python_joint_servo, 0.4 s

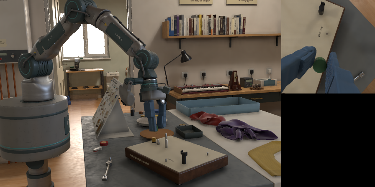R joints 44 50 79 -11 41 -155, 514 -514 163, 5 -22 -97, -88 -47 7, 23. Torso joints 252. Base. Camera 304 -1512 460, 16 97 -16, 99 -17 -3
arm.servo_j([0.770, 0.870, 1.371, -0.197, 0.713, -2.704])
arm.gripper.move(0.023)
torso.move(0.252)
base.move(0.000, 0.000, 0.000)

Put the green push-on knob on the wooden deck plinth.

arm.servo_j([0.804, 1.046, 1.203, -0.192, 0.692, -2.757])
arm.gripper.move(0.017)
